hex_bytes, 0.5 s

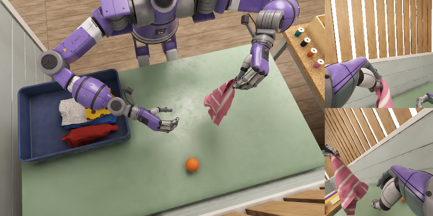R 46 818 293, 86 40 32, 44 -25 -86, 38, tips 15 20 124, 21 73 125, 4 74 125, -13 73 122. L 245 624 333, -53 72 -45, -15 44 89, 0, tips 16 -45 125, 22 -54 126, 3 -47 125, -13 -47 122. Base. Camera 1040, 1 93 37, 100 -1 0

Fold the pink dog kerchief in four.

7187C7858885A15B009AE800800800800800800800800800800800800800800800800800800FFF800800800800800800800800800800800800800800800
